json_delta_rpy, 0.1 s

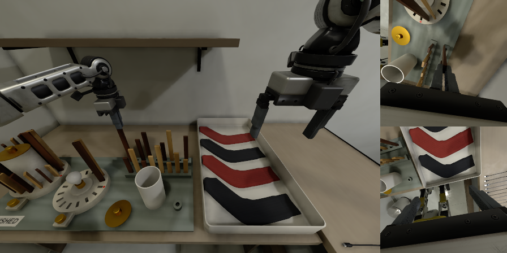R 353 -197 375, 0 0 -100, 0 -100 0, 110. L 534 289 262, 0 0 -100, 99 13 0, 7. Base. Camera 128 2 546, 82 2 -58, 2 -100 0

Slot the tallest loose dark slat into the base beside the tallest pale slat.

{"left": {"position": {"x": -1.7, "y": 6.7, "z": 1.2}, "rotation": {"roll": 0.0, "pitch": 0.0, "yaw": 4.0}, "grip": 0.00}}
